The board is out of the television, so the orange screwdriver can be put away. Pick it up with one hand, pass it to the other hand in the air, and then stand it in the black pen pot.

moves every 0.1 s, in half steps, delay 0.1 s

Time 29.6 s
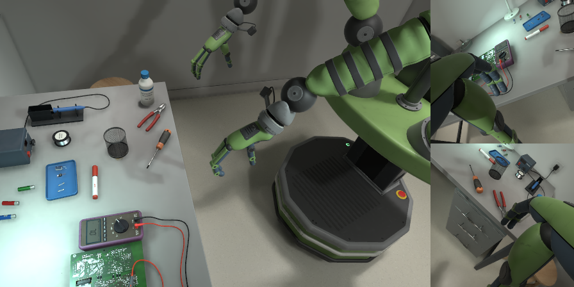C550 R514676487500600500414500450118t515472641i523610644m506610644e593551530 L524667376496600495593506536079t515512645i523419644m506418644e631560384

L411512610490532511500t500490502
L412516608489532512500t500499500i500501500m500501500e446558544
L413520606489534512500t500494501i500505499m500503499e445564542
L413524606488536514500t500498500i500501500m500501500
L411528605487540513500t500495501i500499500
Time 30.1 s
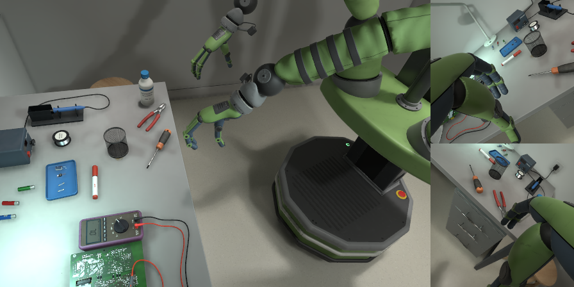C550 R514676487500600500414500450118t515472641i523610644m506610644e593551530 L506670397488599490598514516064t515501645i523423644m506422644e621570393

L412534603487542513500t500496501i500501500m500501500
L412542599487544513500t500498500i500499500m500499500
L415552592487544513500
L422560579488540514500
L430566563488536514500
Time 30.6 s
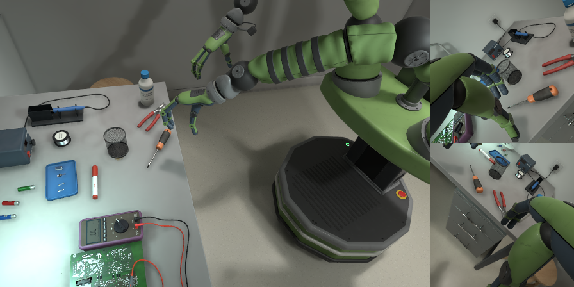C550 R514676487500600500414500450118t515472641i523610644m506610644e593551530 L488677416477596486597521487058t515496645i523424644m506423644e610587399

L445564542492528512500
L460558522494518508500
L475544510
L486530502
L494516499
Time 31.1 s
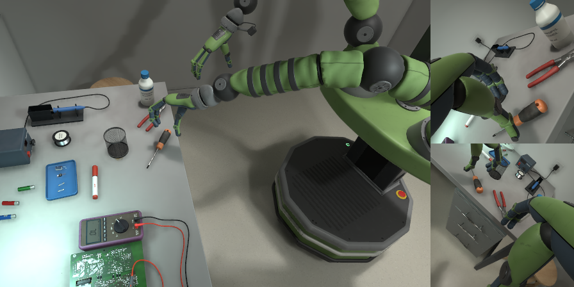C550 R514676487500600500414500450118t515472641i523610644m506610644e593551530 L477688425468594485591526469058t515496646i523423644m506422644e602605400

hold
hold
hold
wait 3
L504496500
hold
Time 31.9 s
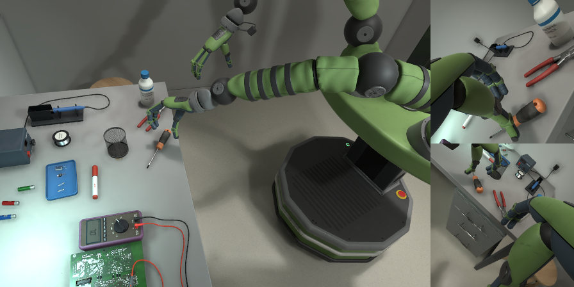C550 R514676487500600500414500450118t515472641i523610644m506610644e593551530 L476691425468593485591526468058t515496646i523423644m506422644e602608400

hold
L504496500
hold
hold
hold
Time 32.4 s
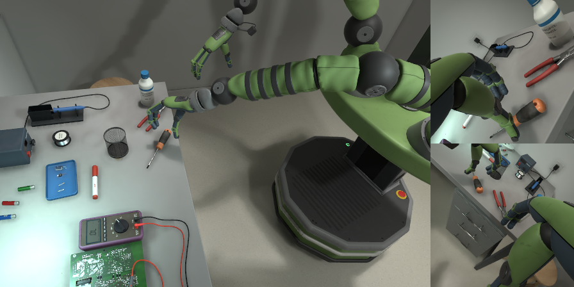C550 R514676487500600500414500450118t515472641i523610644m506610644e593551530 L476690425468593485591526468058t515496646i523423644m506422644e602607400

L490524502492500494500t500497500i500503500m500503500
L481548502484500487500t499495500i500505500m500505500
L479568496482498486500t499495500
L481566488488498489500t500495500i500505500m500505500
L488550487t500495500i500505500m500505500
L494534490t500495500i500505500m500505500
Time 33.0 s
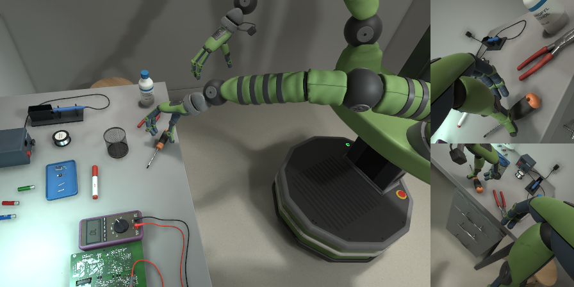C550 R514676487500600500414500450118t515472641i523610644m506610644e593551530 L473699425473594478593518467045t515488646i523428644m506428644e599622401

L496518494t500495500i500505500m500505500
Lt500495500i500505500m500505500
Lt500495500i500505500m500505500
Lt500495500i500505500m500505500
Lt500495500i500505500m500505500
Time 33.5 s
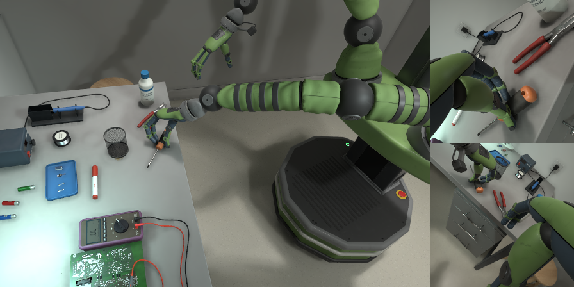C550 R514676487500600500414500450118t515472641i523610644m506610644e593551530 L472703423475594477593517467028t515480647i523437644m506436644e598630403

Lt500495500i500505500m500505500
L504498500t499500500i500499500m500505500
Lt500501500m500505500
Lm500505500
Lt501492500i499506498m500501499
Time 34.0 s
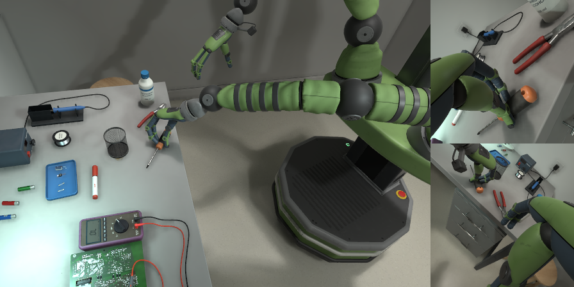C550 R514676487500600500414500450118t515472641i523610644m506610644e593551530 L472703423474594477593517467022t515478647i523439644m506443644e598629403

Lm500499499
Lt500492500i500505499
Lt500493500i500505499m500501499
Lt500492500i499506498m500502499
Lt501491500i499507498m500503499
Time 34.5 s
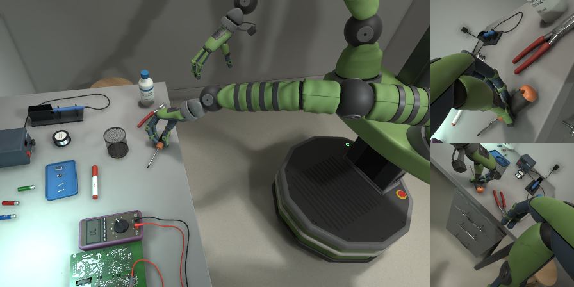C550 R514676487500600500414500450118t515472641i523610644m506610644e593551530 L472703423474594477593517467019t515476646i524440644m506443643e598629403

hold
Lt501489500i499508498m500503499
Lt501488500i499509497m500504499
Lt502486500
Lt502485500i498510497
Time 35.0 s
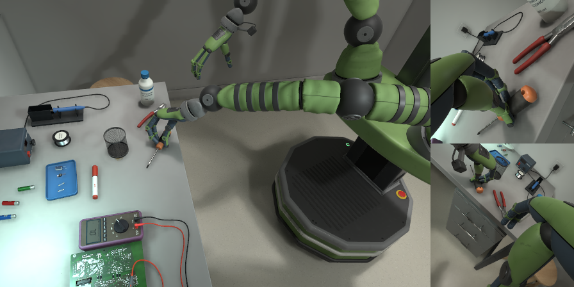C550 R514676487500600500414500450118t515472641i523610644m506610644e593551530 L472703423474594477593517467018t514475646i523441644m506444643e598629403

hold
R501496498t500503501i500497500m500497500 L503496499t502483500i498511496m500505498
R490482493493502501500t500508502i500492500m500492500 L502478501
R477466484487504500500t500510502i500488500m500488500 L502454501504500502500t502482499i498513495
R462446474474508498500t500510503i500488500m500488500 L502424501513498500500t502481499m500506497
